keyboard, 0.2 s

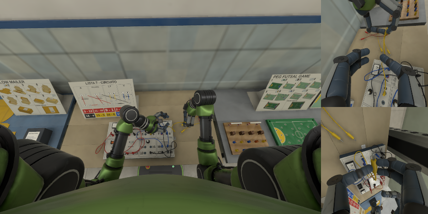R 147 698 258, -21 86 -46, 7 -45 -89, 6, tips 0 -12 128, 12 11 130, -12 11 130. L 33 656 261, 70 58 41, 23 36 -90, 23, tips 0 21 145, 12 -19 146, -12 -20 146. Base. Head 0 62. Camera 905, 0 88 47, 100 0 0

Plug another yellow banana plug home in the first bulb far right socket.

R> x6 L> d29 f5 w2 i3 e9 l5
